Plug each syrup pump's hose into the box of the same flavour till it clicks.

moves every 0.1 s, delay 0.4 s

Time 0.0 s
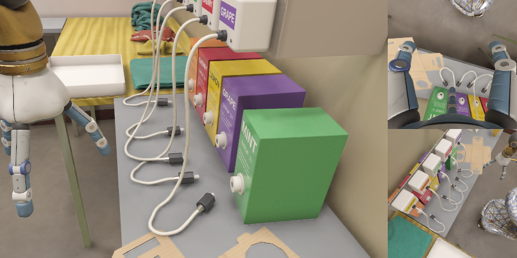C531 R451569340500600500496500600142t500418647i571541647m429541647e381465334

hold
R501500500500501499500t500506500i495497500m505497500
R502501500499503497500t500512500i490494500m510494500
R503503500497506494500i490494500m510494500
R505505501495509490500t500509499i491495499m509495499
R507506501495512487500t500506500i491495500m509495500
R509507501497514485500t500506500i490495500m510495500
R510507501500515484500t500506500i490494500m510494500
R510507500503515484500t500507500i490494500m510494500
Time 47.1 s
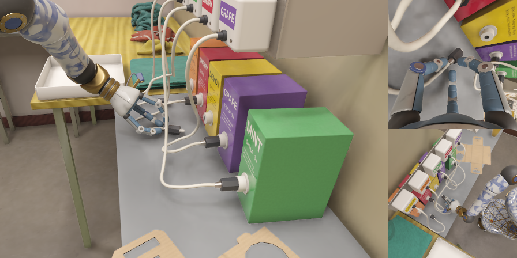C531 R482609436581559495524459412023t500480647i517510646m483510646e429521375

Rt500504500i499499499m504497500
Rt500505500m504497500
Ri499499499m504497500
Rt500505500m504498500
R500501500t500506500m505497500
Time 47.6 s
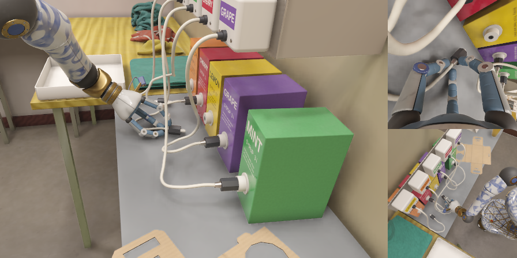C531 R483611436581559495524459412019t500486646i519511648m487508646e429522376

Rt500506499m505497499
R500500500t500507499i499499500m502498499
R498498500t500507497i494497498m507495496
R495494500t500509495i491495496m510493494
R490489500t500509495i491495497m512491494
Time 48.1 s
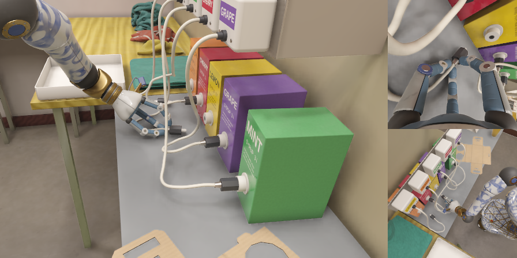C531 R483611436581559495524459412014t500490648i521512647m490506648e429523376

R486486500m511491494e498491498
R488487501
R493491501
R496496500m511491494
hold
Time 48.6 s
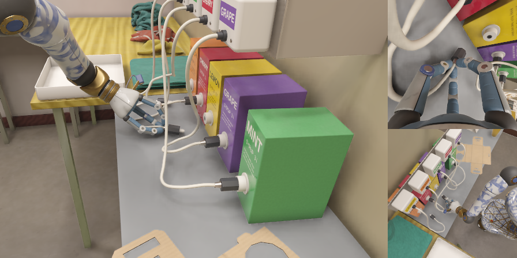C531 R481609436581559495524460412008t500492648i513508644m491508648e428520376

hold
hold
hold
R495499501501500499500
R487498502503499499500
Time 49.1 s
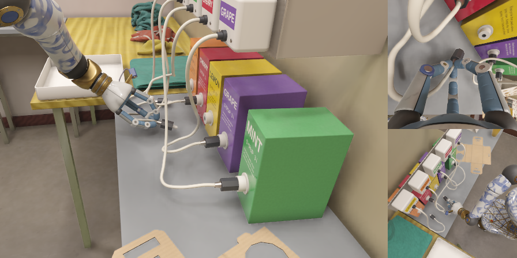C531 R477605436581559495524460412006t500492648i511506644m491507648e427518375

R476497505506497498500
R466496509508495497500
R462494517509494496500
R463492526511494496500
R470492535512494496500
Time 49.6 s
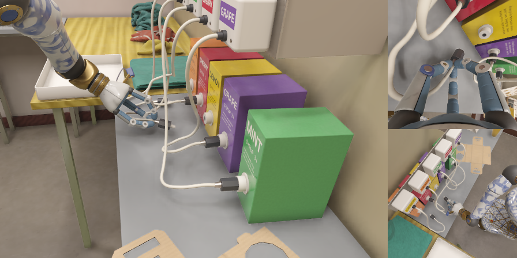C531 R474605437581558497524461411006t500492648i511506644m491507648e427517375

R479493541511494496500e491512518
R492494545511494495500
R505495545512493495500t500510495i499499499m512491493
R519496539512493495500t500512494i497498498m514490492
R530497532511493496500t500513494i496497498m515489491
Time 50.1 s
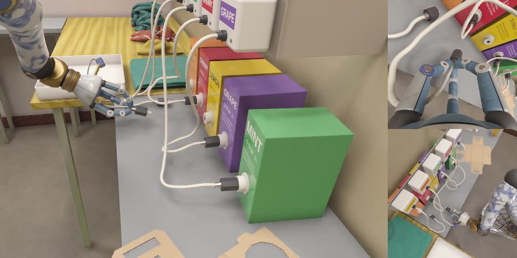C531 R456601449585551516532476408006t500492648i511506644m491507648e422515381

R534498522507495497500t500514492i495497497m517488489
R532499515504497498500t500515492i494497497m518487488
R531499512t500517491i493496496m520485487
R530501509
R524500506
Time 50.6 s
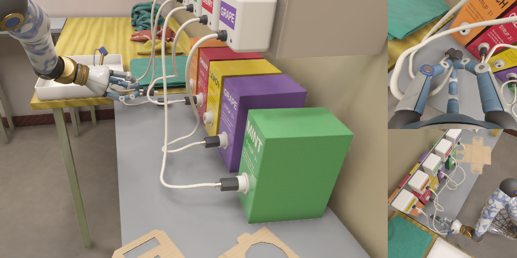C531 R461598472586538535540492409004t500492648i509505643m491508648e420523388

R516500504
R508500502t500515492i496498498m518486489
Rt500511494i501500500m513489492
R501499499t500510495i502501501m512490493
hold
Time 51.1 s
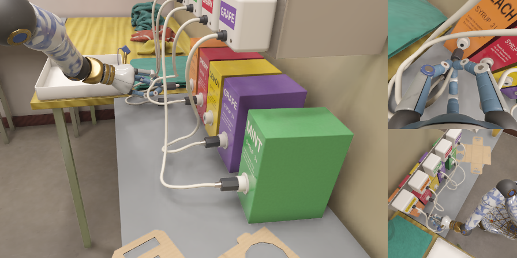C531 R477598479585535538542495410003t500492648i508504642m491508648e422529388

hold
hold
hold
R503501502
R506502503
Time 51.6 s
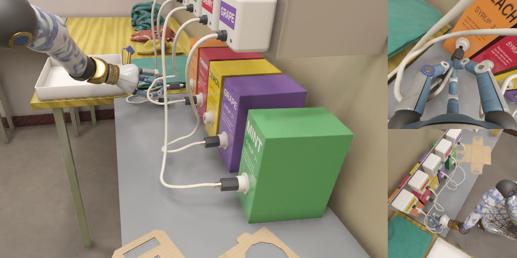C531 R479598479585535538543495410004t500492648i509505642m491508648e422530388

R507501503
R508500502
R507500502
R507499503
R507498503
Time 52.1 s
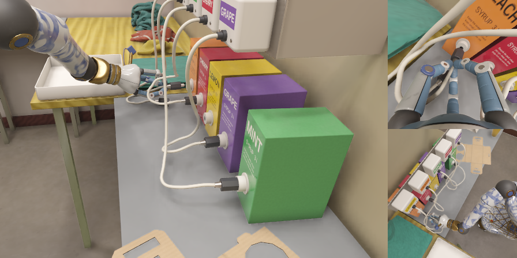C531 R480599480585535538543495410004t500492648i509505643m491508648e422531388

R509498502t500511494i499500499m513489492
R509499501t500512494i497499499m515488491
R509499501t500511494i498499499m514489492
R511500501t500509495i501501501m511490494
R512500501
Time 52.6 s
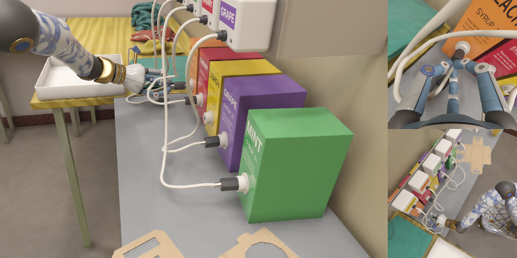C531 R484599481585535538543495410004t500492648i509505643m491508648e422533389

hold
hold
hold
hold
R508499500
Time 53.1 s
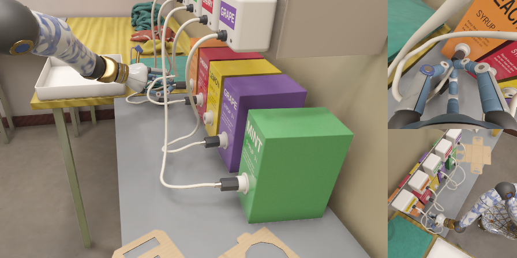C531 R485599482585536539543495410004t500492648i510505643m491508648e422534389

R510499501
R511499501
R511499501
R511499501t500509496
R511499501
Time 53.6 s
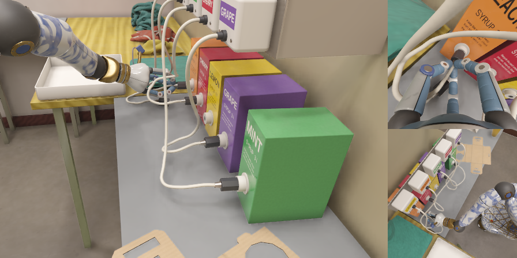C531 R487599482585536539543495410005t500492648i510506643m491508648e422534389

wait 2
R509499500
R506499499
R504499499
R501499499
R499499498
R498500498
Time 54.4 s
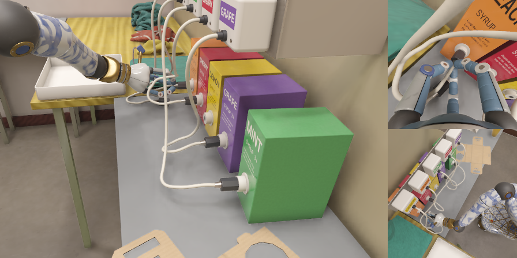C531 R487599482585536538543495410005t500492647i510506643m491508648e422534389

Rt500511495i499499499m512490493
Rt500512494i498499499m513490492
Rt500510495i500499500m512491494
hold
hold
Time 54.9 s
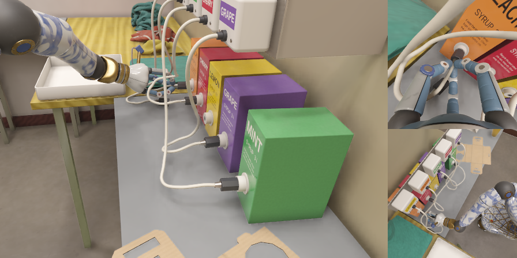C531 R486599481585535538543495410005t500492648i510506643m491507648e422533389

R500499500t500505496i502501501m506493495
R501499500t500495498i505503502m497498497
Rt500489498i507505503m491502498
Rt500489499m490503499
Rm491504500
R500499500m496502501
R500493500498501501500
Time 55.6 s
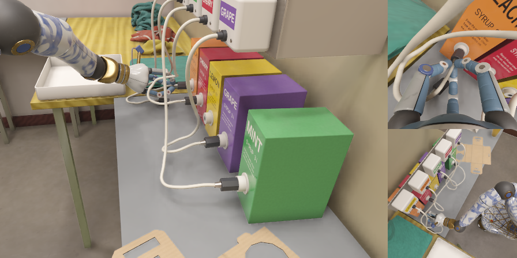C531 R486599481585535538543495410008t500489647i512507644m491507647e422534389

R498486499496501502500
R495478494493502502500
R491474488491503503500
R479477485488503504500e496474495
R467485485486504504500e492478498
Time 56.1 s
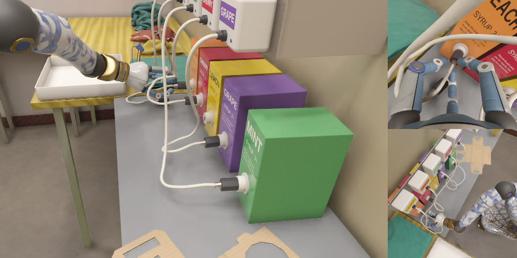C531 R486597482585537537542493410024t500480646i517510646m482510647e422533389

R458494487485505504500e487485506
R454504491485505505500
R458516498485505505500
R467525504487504504500
R478522506490503503500
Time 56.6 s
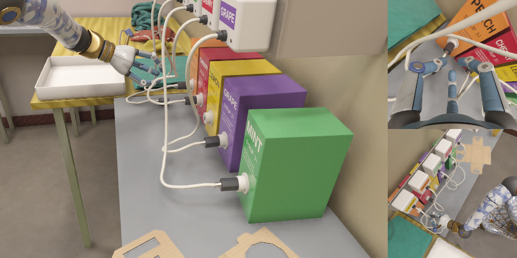C531 R474587475584549524538477410024t500480646i517510646m482510647e419520387

R487513503494502502500
R494506501
hold
hold
R500500500
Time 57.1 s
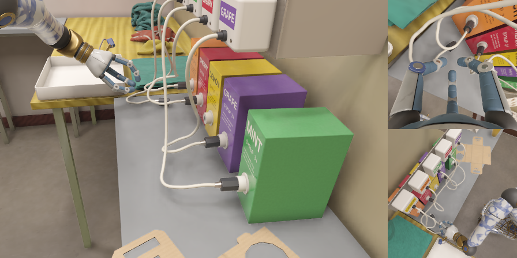C531 R456596475581558506535460415024t500480646i517510646m482510647e411524396

hold
R501504501
R504509502500501500500
R507517504500502500500
R510523505500502500500
R513522505
R514518505500501500500
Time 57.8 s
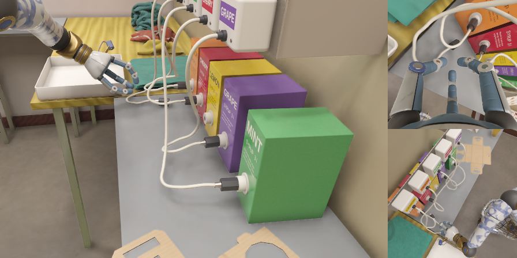C531 R456598475581559505535460415024t500480646i517510646m482510647e410526398

R516512503
R517506502
R515502501
R511500500
R506500500
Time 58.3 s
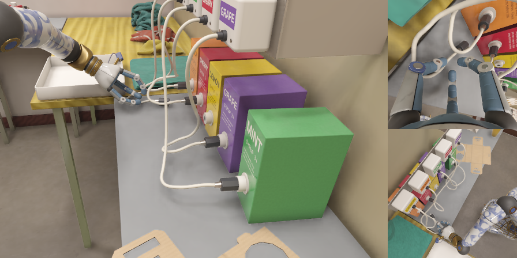C531 R462608477581559502532459414024t500480646i517510646m482510647e408538402

hold
Ri502500501
hold
hold
Ri502501501
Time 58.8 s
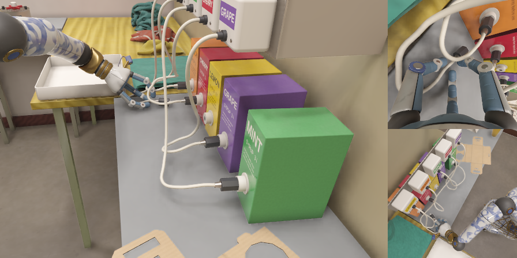C531 R469610478581559502532459414024t500480646i516510646m482510647e408542402

R501500500
R502500500i503501501
hold
Ri503502501
Ri503502501
hold
R503500500i503502501
R506501500i503502501
R509502500
R510502500
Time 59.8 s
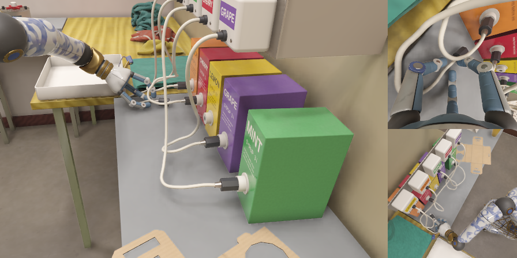C531 R469610478581559502532459414024t500480646i517509646m482510647e408542402

R508502500t500504500i496497500m505497499
R504503500
Rt500503501i500499500m505497500
Rt500504500m504498500
Rt500504500m504498500
